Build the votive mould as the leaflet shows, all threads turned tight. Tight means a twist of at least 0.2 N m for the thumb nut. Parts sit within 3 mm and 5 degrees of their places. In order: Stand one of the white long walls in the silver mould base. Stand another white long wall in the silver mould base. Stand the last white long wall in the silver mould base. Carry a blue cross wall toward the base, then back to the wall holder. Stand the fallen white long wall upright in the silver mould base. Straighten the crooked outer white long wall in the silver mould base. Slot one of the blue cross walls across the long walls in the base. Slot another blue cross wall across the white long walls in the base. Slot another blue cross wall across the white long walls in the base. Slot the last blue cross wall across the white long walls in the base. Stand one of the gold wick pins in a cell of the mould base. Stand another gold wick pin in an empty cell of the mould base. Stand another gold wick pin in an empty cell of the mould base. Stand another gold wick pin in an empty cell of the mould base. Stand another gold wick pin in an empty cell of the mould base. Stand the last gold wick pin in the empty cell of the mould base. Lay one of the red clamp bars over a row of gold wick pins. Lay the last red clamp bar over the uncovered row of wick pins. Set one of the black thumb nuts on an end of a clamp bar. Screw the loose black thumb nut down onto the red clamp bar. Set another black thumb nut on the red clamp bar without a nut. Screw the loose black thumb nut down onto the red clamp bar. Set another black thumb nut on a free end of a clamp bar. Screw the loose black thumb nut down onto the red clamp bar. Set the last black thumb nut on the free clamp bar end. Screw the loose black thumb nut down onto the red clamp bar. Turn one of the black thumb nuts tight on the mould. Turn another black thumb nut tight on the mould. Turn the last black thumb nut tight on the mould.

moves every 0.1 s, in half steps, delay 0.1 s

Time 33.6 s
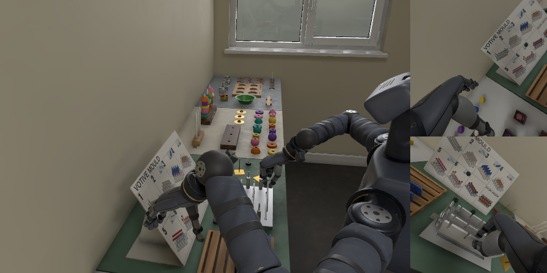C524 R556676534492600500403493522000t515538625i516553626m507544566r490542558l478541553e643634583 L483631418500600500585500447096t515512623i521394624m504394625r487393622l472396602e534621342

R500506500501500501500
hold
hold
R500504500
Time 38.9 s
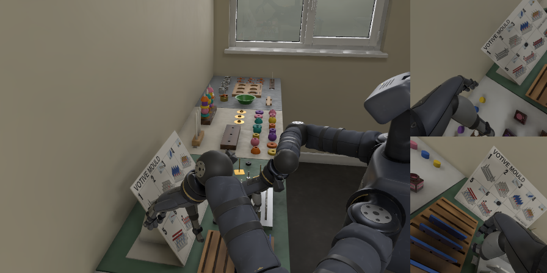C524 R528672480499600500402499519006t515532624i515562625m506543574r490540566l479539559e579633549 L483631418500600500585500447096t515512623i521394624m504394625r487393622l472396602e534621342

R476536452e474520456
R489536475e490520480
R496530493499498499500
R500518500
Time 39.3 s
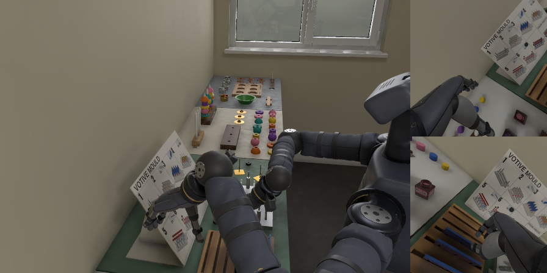C524 R523679471500600500402500518006t515532624i515562625m506543574r490540566l479539559e575637543 L483631418500600500585500447096t515512623i521394624m504394625r487393622l472396602e534621342

R501506501500500500500
hold
hold
R499512501
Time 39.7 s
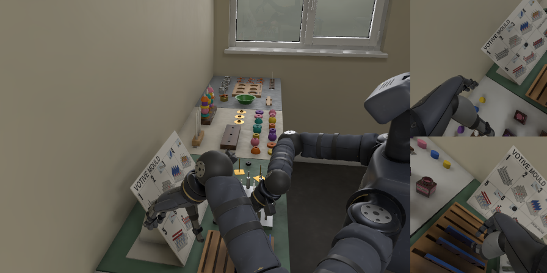C524 R524681471500600500402500518006t515532624i515562625m506543574r490540566l479539559e575637543 L483631418500600500585500447096t515512623i521394624m504394625r487393622l472396602e534621342

R500524503t500505500i501496500
R501528501t500506500i501495500
R501524501t500506500i501495500
R500516500t500505500i500495500
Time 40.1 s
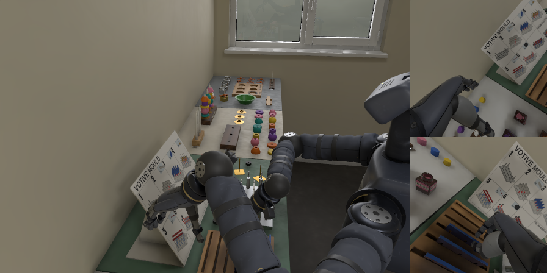C524 R523685471500600500402500518000t515536625i516558626m506543574r490540566l479539559e576640543 L483631418500600500585500447096t515512623i521394624m504394625r487393622l472396602e534621342

Rt500505500i500495500
Rt500502500i500496500
Rt500503498i501496498m500500499r500500499l500500499
R500498500m500500497r500500498l500500498
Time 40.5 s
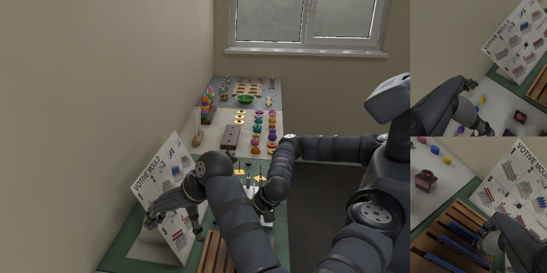C524 R523687471500600500402500518000t515539625i516556626m506543574r490540566l479539559e576641543 L483631418500600500585500447096t515512623i521394624m504394625r487393622l472396602e534621342

R500488500t500504498r500500497
R500472500499496501500m500500497l501501498
R503450503499482501500
R504434510499468501500e515460535
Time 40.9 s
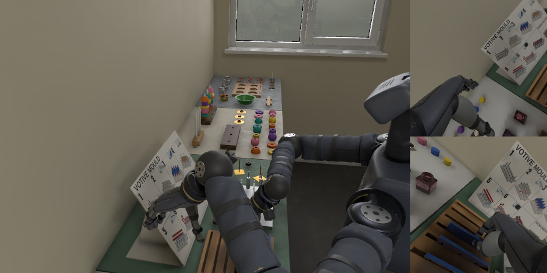C524 R523683471500600500401500515000t515539624i516555625m506544571r490540563l479540557e576638545 L483631418500600500585500447096t515512623i521394624m504394625r487393622l472396602e534621342

R506426527497456500500e531456556
R510428547497450500500e550460574
R517440568497446500500t501503499m500500499r500501499l500500499e566478580
R521454581497446500500e577488581
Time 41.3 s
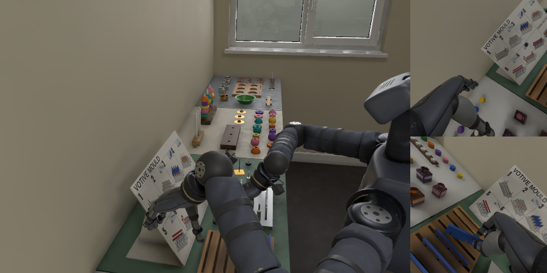C524 R525668478500600498402499483000t515539624i516555625m506544570r490540563l479540557e586630559 L483631418500600500585500447096t515512623i521394624m504394625r487393622l472396602e534621341

R522468588496446498500
R522476591496444498500
R520484592496444501500
R522490593496446501500
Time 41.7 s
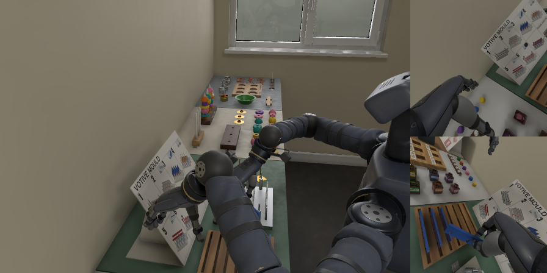C524 R530661497501600496416499445000t515539624i516555625m506544570r490541562l479540556e603631572 L483631418500600500585500447096t515512623i521394624m504394625r487393622l472396602e534621341

R523494592497446500500
R523498592499444499500
R522506591497444500500
R521514586497446500500
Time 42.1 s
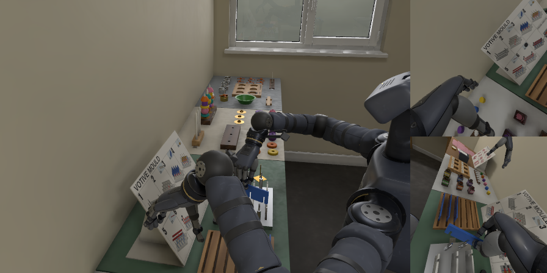C524 R535660516503600494444497418000t515539624i516555625m506544570r490541562l479540556e613635576 L483631418500600500585500447096t515512623i521394624m504394625r487393622l472396602e534621341

R517526570497452500500
R513534550500460500500
R507536526500472500500
R502530509500484500500
